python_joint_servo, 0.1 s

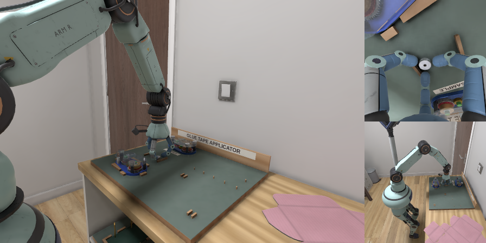R joints -17 43 95 -3 37 -11, 499 160 27, -1 0 -100, 86 51 -1, 30, tips 0 -23 133, 20 11 133, -20 11 133. Torso joints 303. Base. Camera 15 -418 357, 72 66 -23, 68 -73 4
arm.servo_j([-0.300, 0.743, 1.661, -0.046, 0.652, -0.197])
arm.gripper.move(0.030)
arm.move_thumb(0.000, -0.023, 0.133)
arm.move_index(0.020, 0.011, 0.133)
arm.move_middle(-0.020, 0.011, 0.133)
torso.move(0.303)
base.move(0.000, 0.000, 0.000)

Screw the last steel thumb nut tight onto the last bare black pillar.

arm.servo_j([-0.298, 0.749, 1.661, -0.046, 0.646, -0.199])
